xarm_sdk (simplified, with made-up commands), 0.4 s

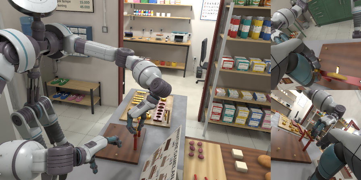R 620 -354 995, 22 43 -87, 37 79 49, 119, tips 21 -14 152, 30 130 154, 6 130 154. L 699 -139 1015, 0 2 -100, 73 69 2, 11, tips 22 -42 153, 33 -72 154, 8 -75 155. Base. Camera 909 -969 1620, -24 88 -41, 96 28 4
right.set_servo_cartesian([620.4, -354.3, 994.5, 150.9, 0.5, 154.3])
right.set_gripper_position(850)
right.move_thumb(21.3, -13.6, 151.9)
right.move_index(29.9, 129.6, 153.6)
right.move_middle(5.8, 130.3, 154.5)
left.set_servo_cartesian([698.7, -139.0, 1015.0, 179.0, -0.6, 133.4])
left.set_gripper_position(80)
left.move_thumb(21.9, -41.9, 152.6)
left.move_index(33.1, -71.6, 153.9)
left.move_middle(8.0, -75.4, 154.6)
base.move(0.0, 0.0, 0.0)

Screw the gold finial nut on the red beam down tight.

right.set_servo_cartesian([620.0, -354.7, 993.9, 151.0, 0.5, 154.4])
right.move_thumb(21.2, -13.5, 151.9)
right.move_index(30.0, 129.5, 153.6)
right.move_middle(5.7, 130.2, 154.5)
left.set_servo_cartesian([697.2, -138.6, 1015.5, 180.0, -0.3, 175.9])
left.set_gripper_position(113)
left.move_thumb(21.8, -39.4, 152.5)
left.move_index(33.5, -75.3, 153.9)
left.move_middle(8.0, -77.1, 154.6)
base.move(0.0, 0.1, 0.0)
